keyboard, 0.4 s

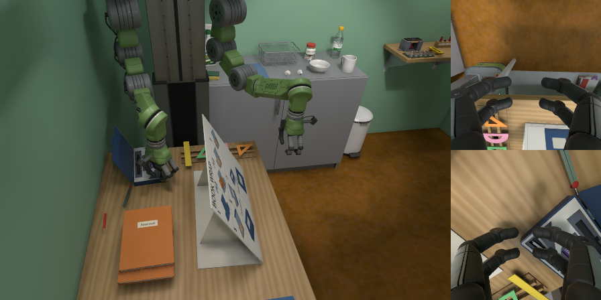R -221 805 842, -1 100 1, -86 -1 51, 19, tips 18 -17 131, 18 18 131, -18 18 131, -18 -18 131. L 264 761 963, -1 100 0, 16 0 -99, 42, tips 18 29 131, 18 -29 131, -18 -29 131, -18 29 130. Base. Camera 1703, 1 63 78, 100 -2 0

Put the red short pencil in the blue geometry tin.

R> a60 f5 s70 q24
